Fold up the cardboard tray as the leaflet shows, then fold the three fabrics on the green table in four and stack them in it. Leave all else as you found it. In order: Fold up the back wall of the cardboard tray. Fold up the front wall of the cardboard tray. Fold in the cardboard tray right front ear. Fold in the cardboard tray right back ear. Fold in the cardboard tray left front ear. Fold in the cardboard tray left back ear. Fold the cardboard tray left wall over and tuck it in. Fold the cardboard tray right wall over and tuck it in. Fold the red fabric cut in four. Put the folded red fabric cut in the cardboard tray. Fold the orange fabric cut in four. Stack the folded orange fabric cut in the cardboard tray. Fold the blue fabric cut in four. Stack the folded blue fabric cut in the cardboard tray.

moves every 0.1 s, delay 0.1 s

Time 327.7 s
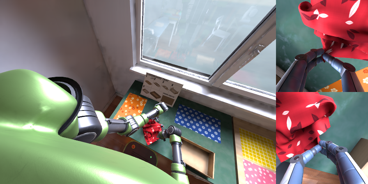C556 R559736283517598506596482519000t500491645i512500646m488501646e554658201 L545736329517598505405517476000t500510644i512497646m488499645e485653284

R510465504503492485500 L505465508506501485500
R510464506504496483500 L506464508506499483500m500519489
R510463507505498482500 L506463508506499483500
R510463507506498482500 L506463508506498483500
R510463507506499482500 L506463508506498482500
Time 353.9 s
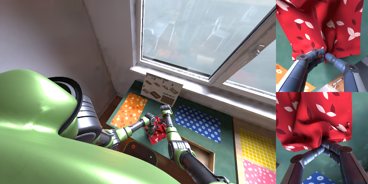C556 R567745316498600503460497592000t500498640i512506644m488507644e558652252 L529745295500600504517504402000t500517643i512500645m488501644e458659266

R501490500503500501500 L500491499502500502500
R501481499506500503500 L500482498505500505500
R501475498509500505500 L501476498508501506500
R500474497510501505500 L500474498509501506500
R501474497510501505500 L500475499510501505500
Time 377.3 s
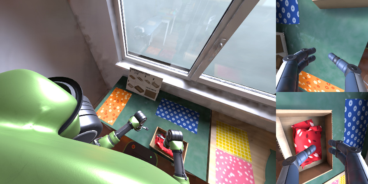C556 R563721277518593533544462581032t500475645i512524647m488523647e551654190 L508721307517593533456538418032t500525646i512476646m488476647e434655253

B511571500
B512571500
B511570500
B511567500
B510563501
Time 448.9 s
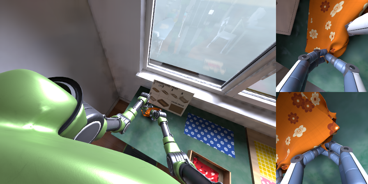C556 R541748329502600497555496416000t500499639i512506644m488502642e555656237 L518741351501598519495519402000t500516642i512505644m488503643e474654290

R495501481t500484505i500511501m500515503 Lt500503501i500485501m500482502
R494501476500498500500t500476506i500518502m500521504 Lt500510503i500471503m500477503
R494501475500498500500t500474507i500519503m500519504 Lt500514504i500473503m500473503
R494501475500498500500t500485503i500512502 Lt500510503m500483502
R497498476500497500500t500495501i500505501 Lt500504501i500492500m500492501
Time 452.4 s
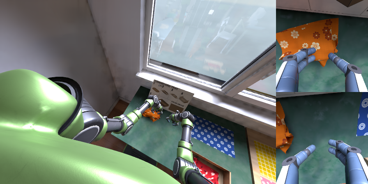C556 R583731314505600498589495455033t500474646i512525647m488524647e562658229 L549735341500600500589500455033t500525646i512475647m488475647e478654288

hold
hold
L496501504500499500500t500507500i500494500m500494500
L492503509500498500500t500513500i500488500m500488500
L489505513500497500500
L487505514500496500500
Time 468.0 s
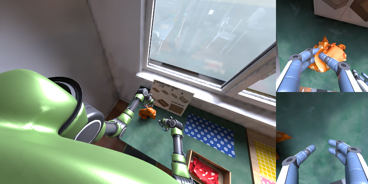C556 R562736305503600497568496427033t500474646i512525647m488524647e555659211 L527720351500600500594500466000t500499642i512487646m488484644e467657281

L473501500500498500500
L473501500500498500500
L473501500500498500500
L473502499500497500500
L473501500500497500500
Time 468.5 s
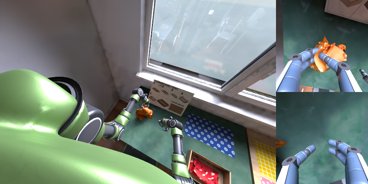C556 R562736305503600497568496427033t500474646i512525647m488524647e555659212 L516721351500600500595500469000t500499642i512487646m488484644e463658278

L474503498500496500500
L474504496500495500500
L474505494500493500500
L474505493500493501500
L474505493500492501500
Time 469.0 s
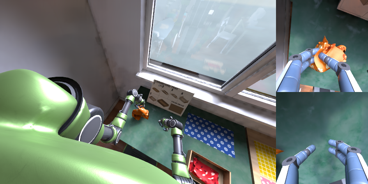C556 R562736305503600497568496427033t500474646i512525647m488524647e555659212 L504723350501600500597499477000t500499642i512487646m488484644e460659272

L474505494500493501500
L474505493500492500500
L476505494500493500500
L482503495
hold
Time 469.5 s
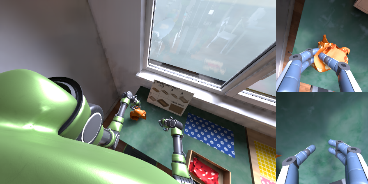C556 R562736305503600497568496427033t500474646i512525647m488524647e555659212 L494725348501600500599499486000t500499642i512487646m488484644e458659266

L497500498
hold
hold
hold
hold
hold
Lt500478485
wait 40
R498497498503494498500 L500496498
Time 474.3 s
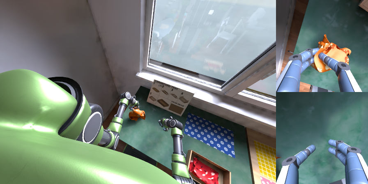C556 R562736305503600497568496427033t500474646i512525647m488524647e555659212 L493725348500600500599500487000t500499642i512487646m488484644e458659266

R497494497506489496500 L501492497500501500500
R496493496509484494500 L502488497500502500500
R496492495510483493500 L502487496
R496492495510483493500 L502487497500502500500
R496492495510483493500 L502488497500502500500
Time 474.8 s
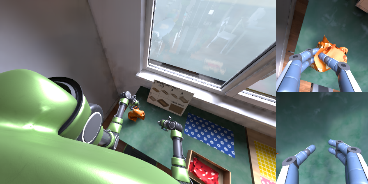C556 R561734304510599509581497442033t500474646i512525647m488524647e554658206 L493721347500600500599500486000t500499642i512487646m488484644e458659265

R496493496509483493500 L502488497500503500500
R496493496509482493500 L502488497
R496493496509482494500 L502487497500502500500
R496493495510482494500 L502487496500502500500
R496493495510483494500 L502487496500502500500
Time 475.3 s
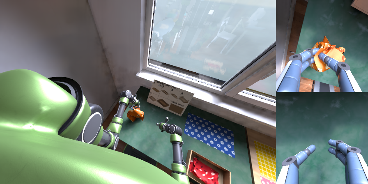C556 R560731303515595526593495464033t500474646i512525647m488524647e553657199 L494716346500600500598500482000t500499642i512487646m488483644e458659265

R496492495510483493500 L502488496500503500500
R497492495509483493500 L502488497
R497492496509483493500 L502488497500502500500
R497493496509483493500 L502487497500502500500
R496493496510483494500 L502488496500503500500
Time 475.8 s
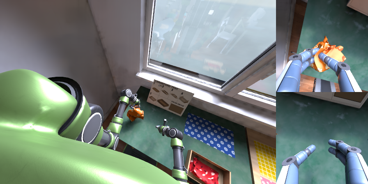C556 R558727302515588544599488489033t500474646i512525647m488524647e552656193 L495711345500600500598500479000t500499642i512487646m488484644e458659265

R496495496511483498500 L502487497
R496496498511483503500 L501488496500502500500
R495498499511483506500 L501487497500502500500
R495498500511483508500 L502488497500502500500
R495498500512483508500 L502488497500503500500
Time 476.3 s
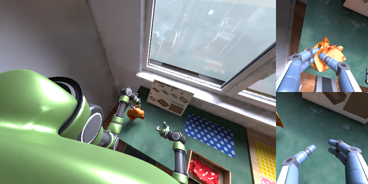C556 R556726302501581558599492510033t500474646i512525647m488524647e549655192 L496706344500600500597500476000t500499642i512487646m488484644e458659265

R495498500512483508500 L502488497
R495497500512483508500 L502487496500502500500
R495497500512483508500 L502488496500502500500
R495498500512483508500 L502487496500503500500
R495498501512483508500 L502488497
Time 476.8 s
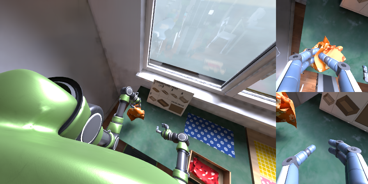C556 R553725302473567569593500536033t500474646i512525647m488524647e547657198 L497701342500600500596500472000t500499642i512487646m488484644e458659265

R495498501511484508500 L502488497500502500500
R495498501511484508500 L502488497500502500500
R495499501511483508500 L502487496500503500500
R495499501512483507500 L501487496
R495498501512483507500 L501487496500502500500
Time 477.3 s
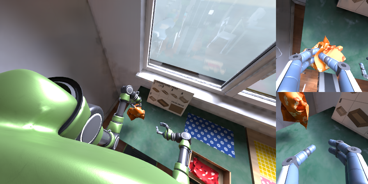C556 R551724303452553570583502555033t500474646i512525647m488524647e551658208 L498696342500600500595500469000t500499642i512487646m488484644e458659266

R494498501511483508500 L501488496500502500500
R494498501511483508500 L502488496500502500500
R495498501510484507500 L502489497500502500500
R497499500508489505500 L501492498
R498499500504494503500
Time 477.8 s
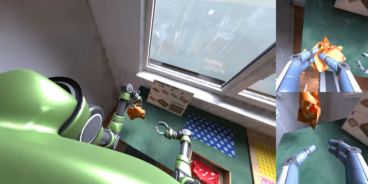C556 R548723304432536564568500573033t500474646i512525647m488524647e558659219 L499692340500600500594500466000t500499642i512487646m488484644e458659267

hold
hold
hold
hold
L500499499
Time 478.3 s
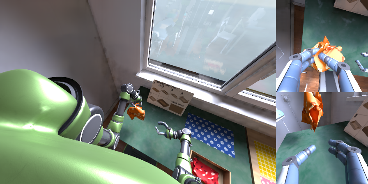C556 R548723304430534563567500574033t500474646i512525647m488524647e559659220 L499691340500600500594500466000t500499642i512487646m488484644e458659267

hold
hold
hold
hold
hold
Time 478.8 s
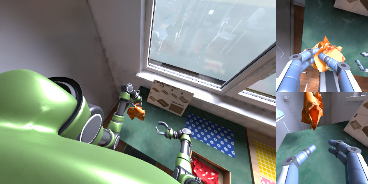C556 R548723304430534563567500574033t500474646i512525647m488524647e559659220 L499691340500600500594500466000t500499642i512487646m488484644e458659267

hold
hold
hold
hold
hold
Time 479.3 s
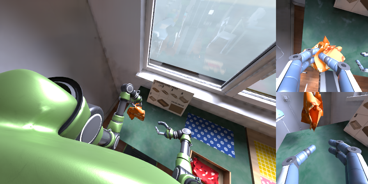C556 R548723304430534563567500574033t500474646i512525647m488524647e559659220 L499691340500600500594500466000t500499642i512487646m488484644e458659267

hold
hold
hold
hold
hold
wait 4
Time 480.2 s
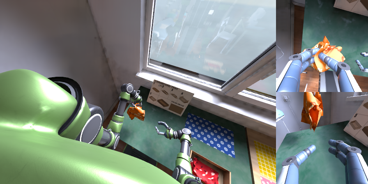C556 R548723304430534563567500574033t500474646i512525647m488524647e559659220 L499691340500600500594500466000t500499642i512487646m488484644e458659267

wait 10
R499499500 L500499499500501500500
R493498504497500501500 L503499499500503500500
R486496508494499501500 L506498499500506500500
R481494512491499502500 L508498499500508500500
R480494513490499502500 L509498500500509500500
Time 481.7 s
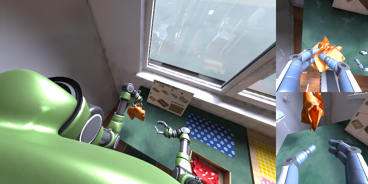C556 R544722306429537560566505575033t500474646i512525647m488524647e559659221 L500691340500600500592500461000t500499642i512487646m488484644e458659268

R480494513490500503500 L509498500500509500500
R480494513491500503500 L508498500500509500500
R479494513491500503500 L509497499500509499500
R479494513491499502500 L509497499500509499500
R479494513490499502500 L509498499500509499500
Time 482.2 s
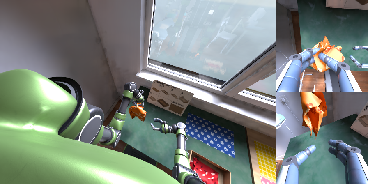C556 R536720312428543554566518573033t500474646i512525647m488524647e559658224 L504690340500600500586500449000t500499642i512487646m488484644e460659272

R481494512491499502500 L509499500500508500500
R486496508 L506499500500506500500
R493498504497500501500
R498499501499500501500 L501499499
hold
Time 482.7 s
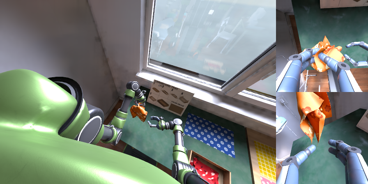C556 R531719315426546550565526572033t500474646i512525647m488524647e560658226 L507690341500600500582500443000t500499642i512487646m488484644e461658274

hold
hold
hold
hold
hold
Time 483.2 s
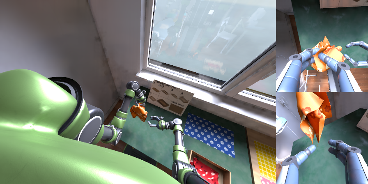C556 R531719315426545550565526572033t500474646i512525647m488524647e560658227 L507690341500600500582499443000t500499642i512487646m488484644e461658274

hold
hold
hold
R493503507
R487507515
R482510520
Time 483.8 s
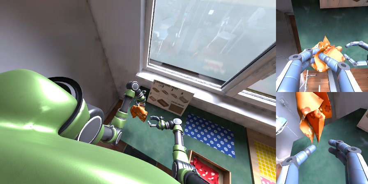C556 R529720317426545550565526572033t500474646i512525647m488524647e560658229 L507690341500600500582500443000t500499642i512487646m488484644e461658274

R482511519
R484512516
R486512514
R488511512
R490509509
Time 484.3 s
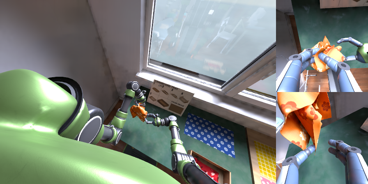C556 R522725324426545550564526572033t500474646i512525647m488524647e561656239 L507690341500600500582500443000t500499642i512487646m488484644e461658274

R493506506
hold
hold
hold
hold
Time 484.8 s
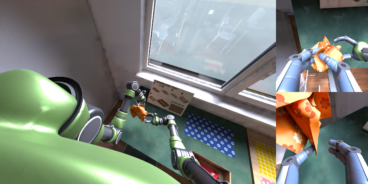C556 R521727326426545550564526572033t500474646i512525647m488524647e561655242 L507690340500600500582499443000t500499642i512487646m488484644e461658274

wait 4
Rt500503500i500497500m500497500
R498499498t500505500i500495500m500495500
R497499498t500505500i500495500m500495500
R496499497t500505500i500495500m500494500
R496499497t500505500i500495500m500494500
R496499496t500505500i500495500m500494500
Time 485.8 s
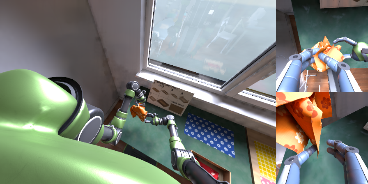C556 R520726326426546550565526572022t500480646i512519647m488518647e561655241 L507690341500600500582499443000t500499642i512487646m488484644e461658274

R496499496t500505500i500495500m500494500
R496499497t500505500i500495500m500494500
R496499497t500505500i500495500m500494500
R497499497t500505500i500495500m500494500
Rt500505500i500495500m500494500
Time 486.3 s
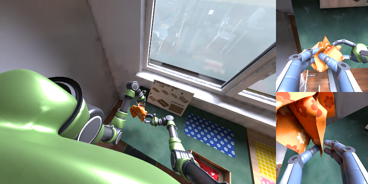C556 R518726325426546550565526572007t500487646i512512647m488510647e560656240 L507690341500600500582499443000t500499642i512487646m488484644e461658274

Rt500505500i500495500m500494500
Rt500505500i500494500m500494500
R500499499t500505500i500494500m500494500
Rt500506500i500494500m500495499
Rt500507499i500494499
